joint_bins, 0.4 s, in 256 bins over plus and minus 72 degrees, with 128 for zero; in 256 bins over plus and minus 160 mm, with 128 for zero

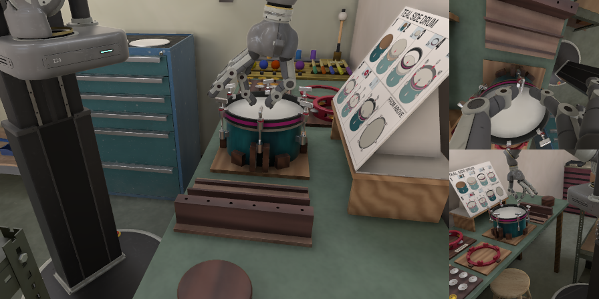R joints -72 54 -58 97 24 78 118, 515 276 206, -12 -9 -99, -77 -62 15, 19, tips 0 -23 176, 30 115 164, 0 19 178, -30 113 166. Torso joints 891. Base. Camera 954 -342 468, -59 65 -47, 75 66 -2

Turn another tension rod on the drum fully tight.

127 116 138 133 114 110 80 32 128 128 128 128 131 126 128 128 128 128 132 125 128 128 128 128
